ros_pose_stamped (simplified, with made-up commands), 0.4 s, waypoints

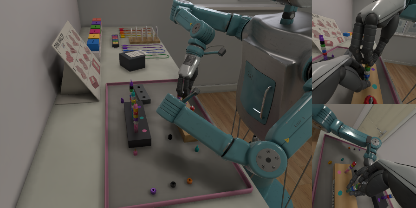R 436 0 136, 0 0 -100, 72 69 0, 5, tips 16 38 123, 23 54 123, 6 60 125. L 440 2 65, -67 -31 -67, -42 91 -1, 6, tips 14 -37 124, 23 -57 125, 6 -59 126. Base. Camera 686 693 547, -17 -83 -54, -98 18 3
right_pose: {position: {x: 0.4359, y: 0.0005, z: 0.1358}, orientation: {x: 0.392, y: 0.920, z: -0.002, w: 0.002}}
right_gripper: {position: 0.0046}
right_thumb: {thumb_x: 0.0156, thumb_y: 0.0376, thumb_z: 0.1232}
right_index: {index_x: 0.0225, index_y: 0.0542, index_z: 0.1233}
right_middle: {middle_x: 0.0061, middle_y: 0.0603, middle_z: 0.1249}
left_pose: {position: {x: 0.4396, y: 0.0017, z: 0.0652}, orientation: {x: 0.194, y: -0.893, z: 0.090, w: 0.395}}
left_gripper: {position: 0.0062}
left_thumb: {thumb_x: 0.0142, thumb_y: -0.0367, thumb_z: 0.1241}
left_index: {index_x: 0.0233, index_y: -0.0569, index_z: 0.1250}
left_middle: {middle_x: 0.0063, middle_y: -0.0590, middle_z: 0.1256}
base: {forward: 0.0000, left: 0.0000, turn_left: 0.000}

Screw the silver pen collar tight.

right_pose: {position: {x: 0.4369, y: 0.0016, z: 0.1362}, orientation: {x: 0.756, y: 0.654, z: 0.002, w: -0.001}}
right_gripper: {position: 0.0000}
right_thumb: {thumb_x: 0.0168, thumb_y: 0.0482, thumb_z: 0.1194}
right_index: {index_x: 0.0221, index_y: 0.0519, index_z: 0.1227}
right_middle: {middle_x: 0.0056, middle_y: 0.0514, middle_z: 0.1211}
left_pose: {position: {x: 0.4395, y: 0.0022, z: 0.0651}, orientation: {x: 0.195, y: -0.893, z: 0.090, w: 0.396}}
left_gripper: {position: 0.0000}
left_thumb: {thumb_x: 0.0160, thumb_y: -0.0524, thumb_z: 0.1185}
left_index: {index_x: 0.0220, index_y: -0.0499, index_z: 0.1224}
left_middle: {middle_x: 0.0058, middle_y: -0.0498, middle_z: 0.1217}
